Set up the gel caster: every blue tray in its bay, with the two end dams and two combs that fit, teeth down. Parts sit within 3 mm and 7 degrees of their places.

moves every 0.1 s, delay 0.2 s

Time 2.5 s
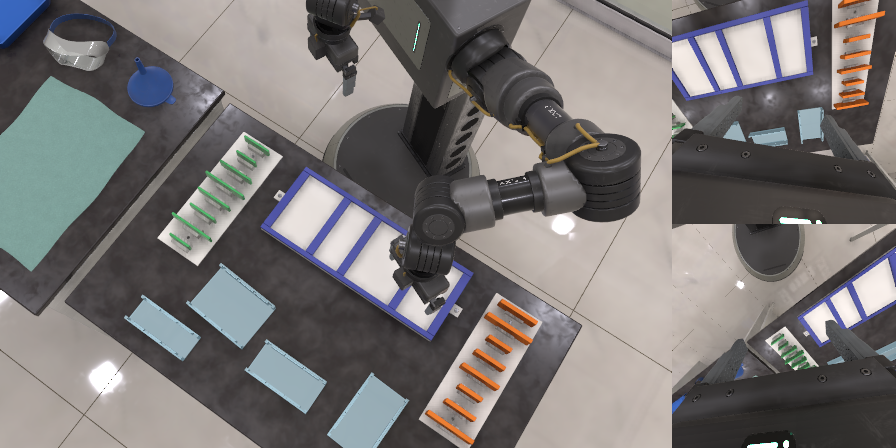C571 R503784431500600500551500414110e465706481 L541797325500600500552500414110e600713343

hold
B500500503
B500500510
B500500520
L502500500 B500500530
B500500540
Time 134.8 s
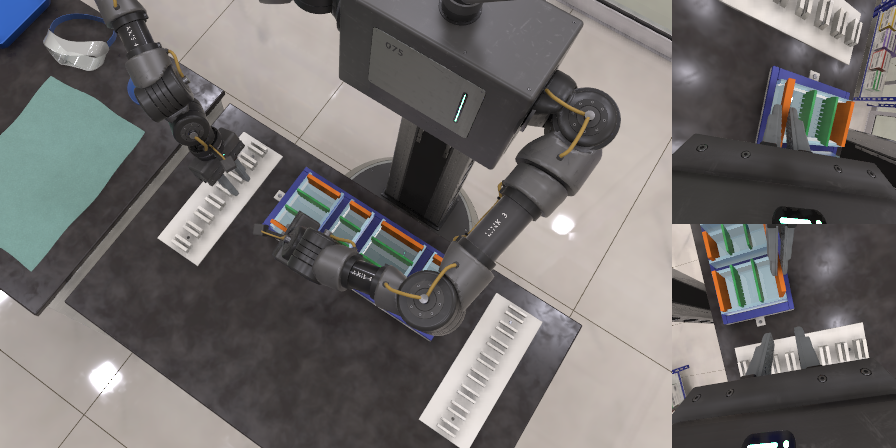C571 R454828386536590476444500417030e403738451 L479849367478586545554472579009e546766309

L501513503483500511500
L502519504483500511500
L501515503489500507500
L500506501496500503500
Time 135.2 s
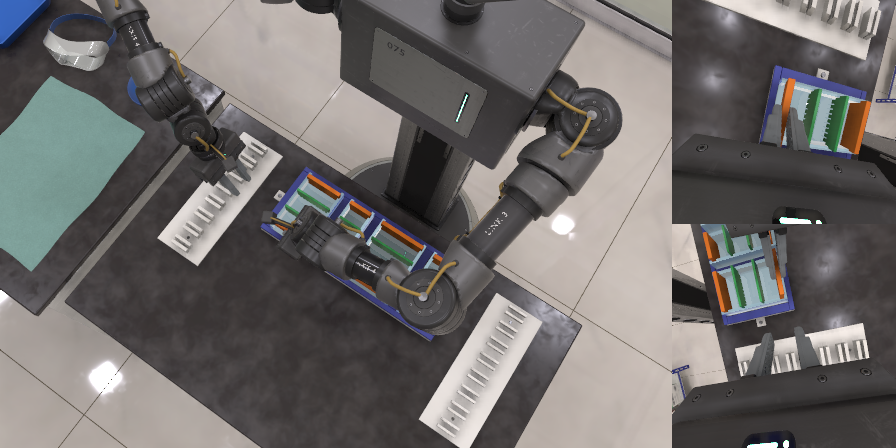C571 R454828386536590476444500417030e403738451 L480853369466590528556495583009e545767310

hold
hold
hold
L500500500500500500521
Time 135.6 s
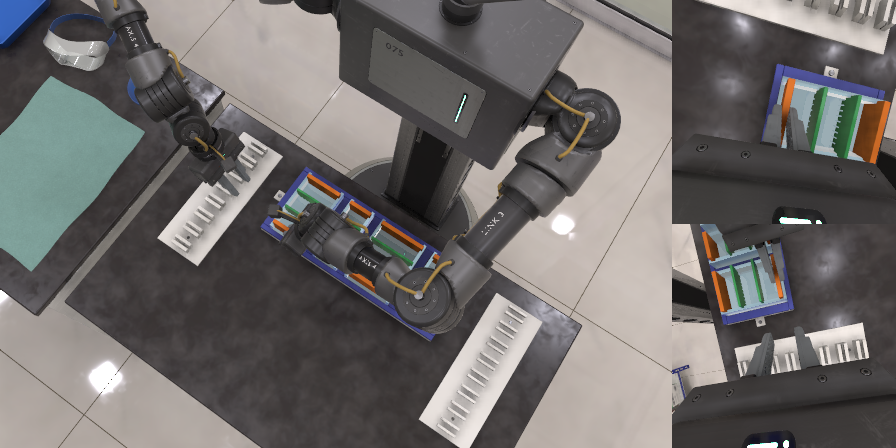C571 R454828386536590476444500417030e403738451 L480854369464590524556500583009e545768311

hold
hold
hold
L501500501
hold
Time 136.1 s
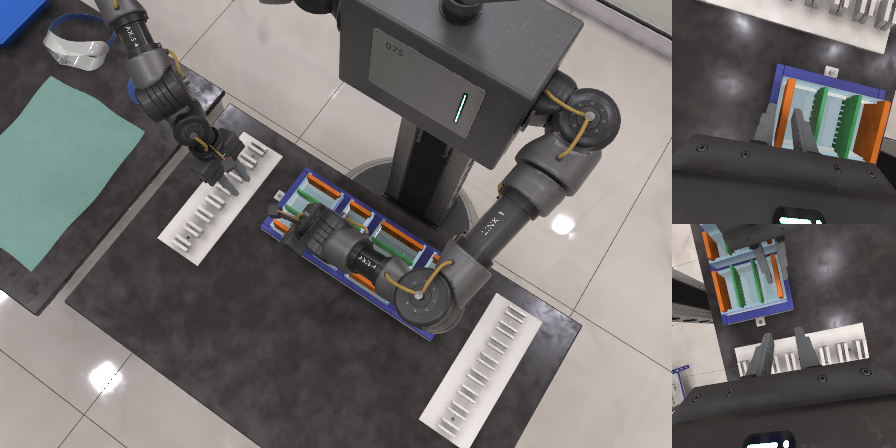C571 R454828386536590476444500417030e403738451 L479854369464590524556500583030e545768310

L500496500
L500488500
L503478498
L508471495
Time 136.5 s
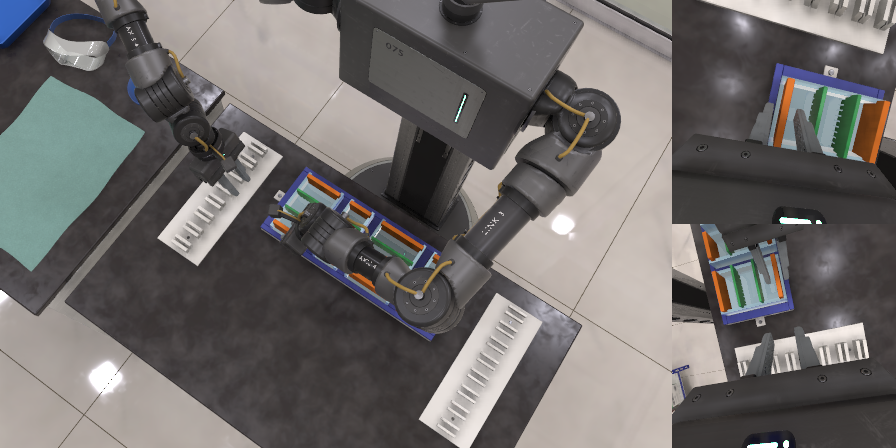C571 R454828386536590476444500417030e403738451 L479853369464590524556500583030e545767310

L518471487
L532479478
L543488470
L548492467e546488467
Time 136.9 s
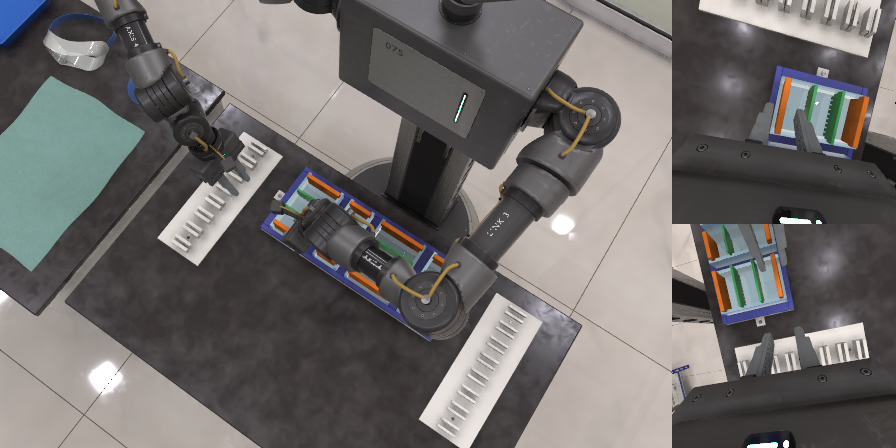C571 R454829386536590476444500417030e403738451 L484843366464590524556500583030e550760303

L550492466
L549492466
L549493467
L548493467
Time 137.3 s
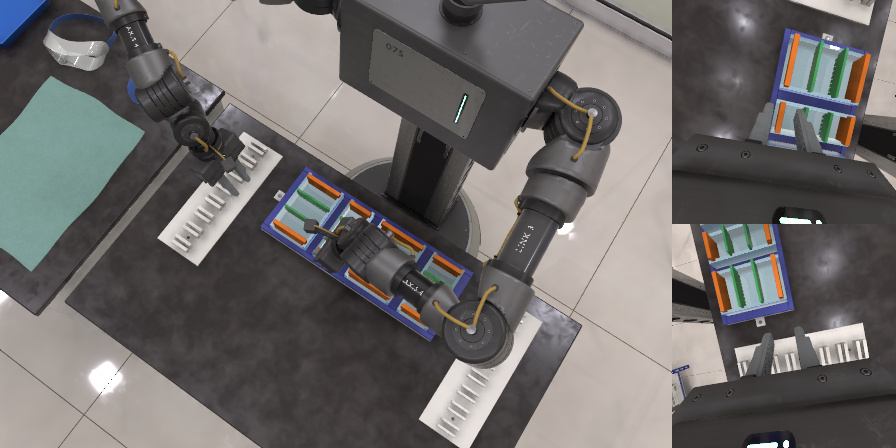C571 R454828386536590476444500417030e403738451 L503839353464590524556500583030e570756290

L549493467
L549493467
L549493467e565486492
L548493467e564485497
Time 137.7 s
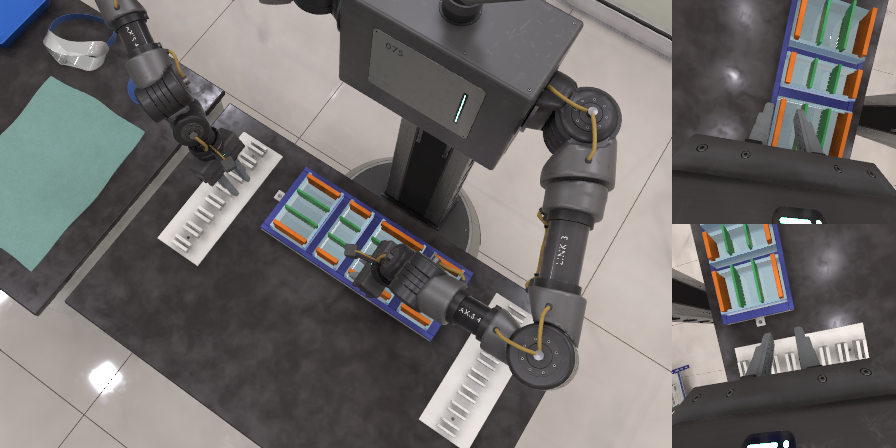C571 R454828386536590476444500417030e403738452 L523836339464590524556500583030e596752284

L548492467e564485502
L549493467e564487507
L549492466e565486511
L549493467e561487515
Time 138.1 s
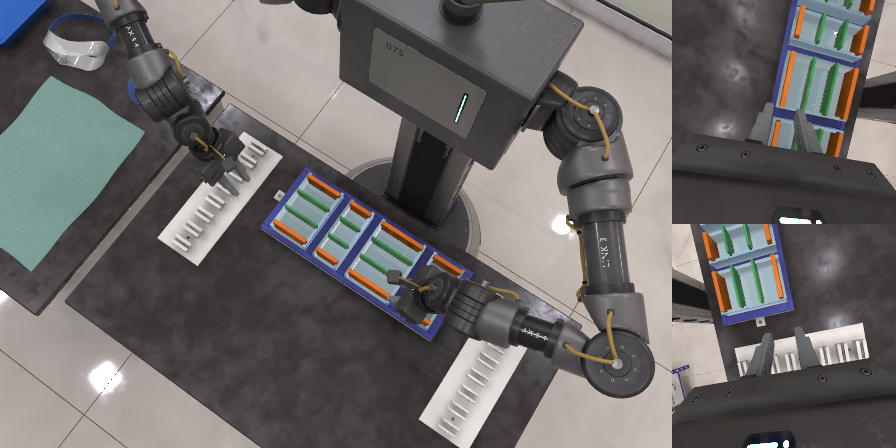C571 R454828386536590476444500417030e403738451 L542833326464590524556500583030e622746284

L548493467
L547493468
L541494472
L530495480
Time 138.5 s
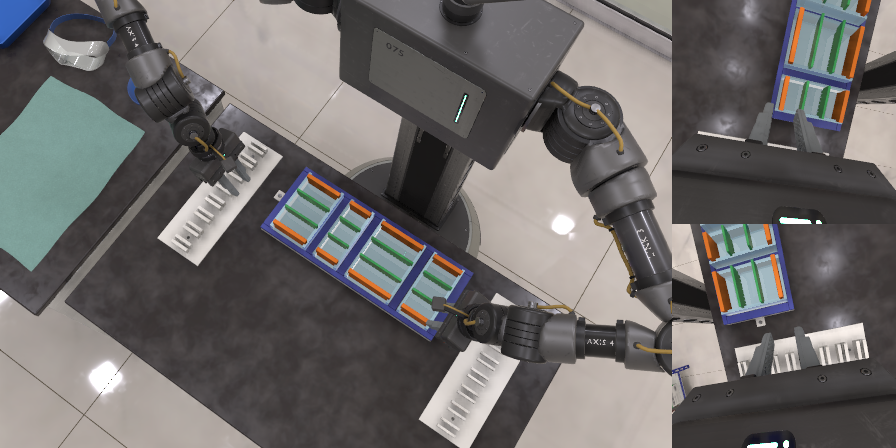C571 R454828386536590476444500417030e403738451 L562830313464590524556500583030e646742291

L519497487
L508499494
hold
hold
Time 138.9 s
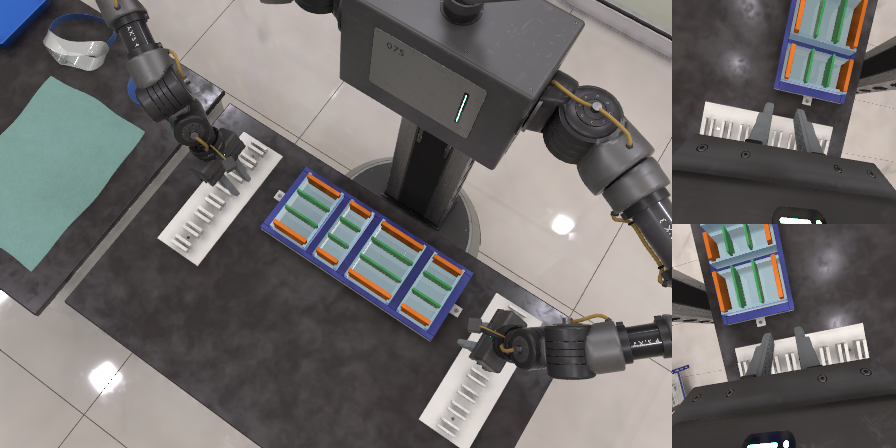C571 R455828386536590476444500417030e403738451 L573828305464590524556500583030e654740296

L500500500
hold
hold
hold
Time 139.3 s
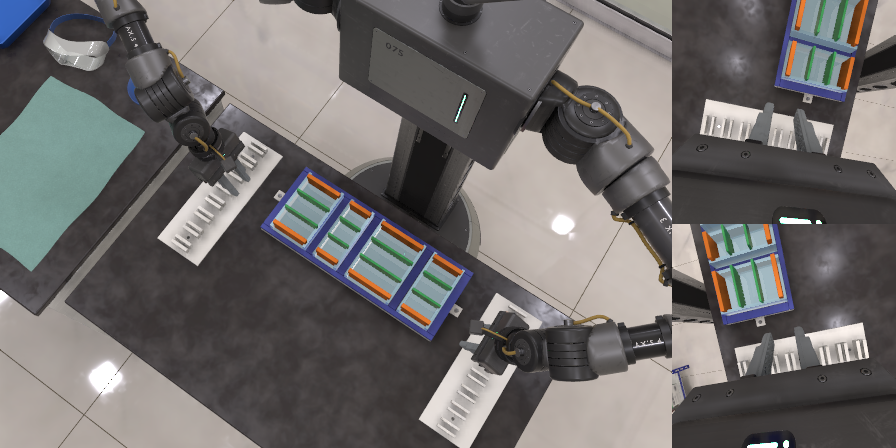C571 R454828386536590476444500417030e403738451 L573828305464590524556500583030e654740295

hold
hold
hold
hold
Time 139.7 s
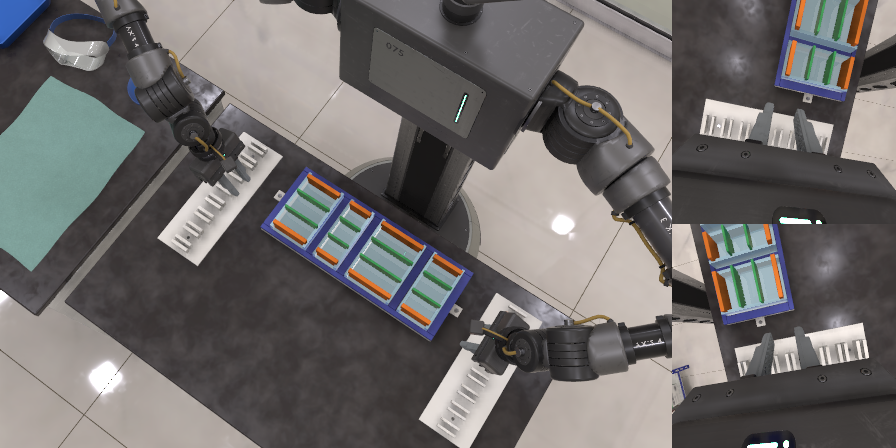C571 R454828386536590476444500417030e403738451 L573828305464590524556500583030e654740295

hold
hold
hold
hold
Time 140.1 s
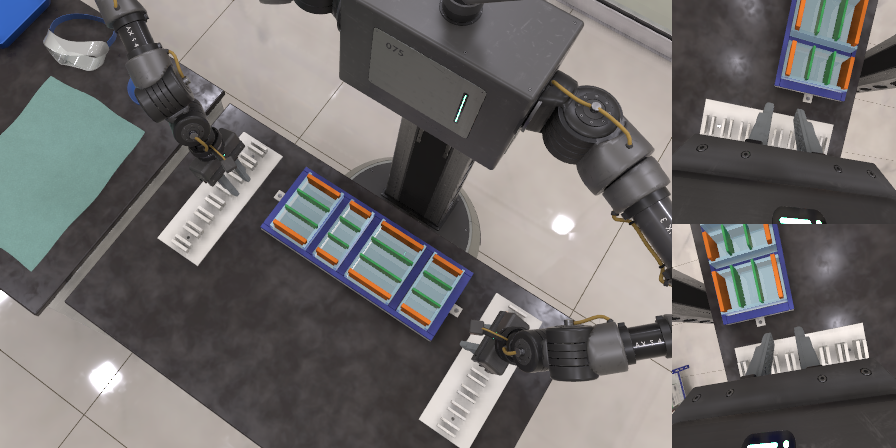C571 R454828386536590476444500417030e403738451 L573828305464590524556500583030e654740295

done
